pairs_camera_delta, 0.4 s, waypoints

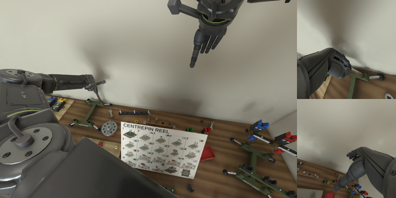R 148 -132 341, 0 64 77, 47 -67 57, 81, tips 13 -10 103, 18 89 104, 3 90 105, -11 90 102, -24 88 86. L -384 -51 815, 0 63 78, 59 63 -51, 3, tips 12 -30 104, 19 -43 103, 4 -49 105, -9 -36 47, -18 -35 43. Base. Head 28 50. Camera 1587, 0 -64 -77

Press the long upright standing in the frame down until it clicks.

R: position x=-2 y=-2 z=+2 rotation rx=-0.1 ry=+0.0 rz=+0.0 | L: position x=-1 y=+2 z=+1 rotation rx=-0.7 ry=+0.2 rz=+0.0 grip=+13 thumb thumb_x=+1 thumb_y=+7 thumb_z=+0 index index_x=+1 index_y=-10 index_z=+1 middle middle_x=+0 middle_y=-7 middle_z=+0 ring ring_x=+0 ring_y=+0 ring_z=+2 little little_x=+0 little_y=+1 little_z=+3 | base forward=+0 left=+0 turn_left=+0.0
